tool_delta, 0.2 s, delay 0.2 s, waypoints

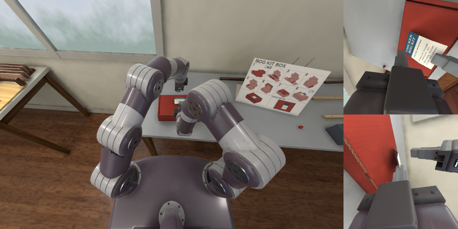R 57 581 455, -1 35 94, -1 -94 35, 0. L 42 559 548, 0 97 26, 0 26 -97, 0. Base. Head 0 57. Camera 719, 0 84 54, 100 0 0

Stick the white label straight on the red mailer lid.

R496466500500500500503 L510519531496500500500 B500501500
